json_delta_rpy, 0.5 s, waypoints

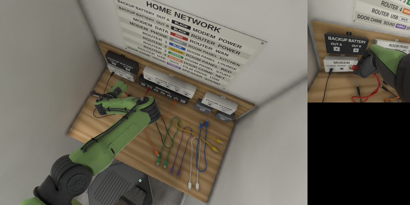R 281 -595 982, 35 -34 -87, -28 -93 25, 4, tips 17 34 124, 16 59 125, 7 46 62, -10 43 55. Base. Camera -135 -317 2063, 17 -26 -95, -84 -54 -1

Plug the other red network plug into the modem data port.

{"arm": {"position": {"x": -0.7, "y": 0.7, "z": 0.4}, "rotation": {"roll": 0.1, "pitch": 0.0, "yaw": 0.0}, "grip": 0.00, "thumb": {"thumb_x": -1.0, "thumb_y": 13.0, "thumb_z": -4.0}, "index": {"index_x": 2.1, "index_y": -12.7, "index_z": -4.2}, "middle": {"middle_x": 0.0, "middle_y": -1.0, "middle_z": 1.0}, "ring": {"ring_x": 0.0, "ring_y": -0.4, "ring_z": 0.3}}, "base": {"forward": 2.1, "left": 0.0, "turn_left": -0.7}}
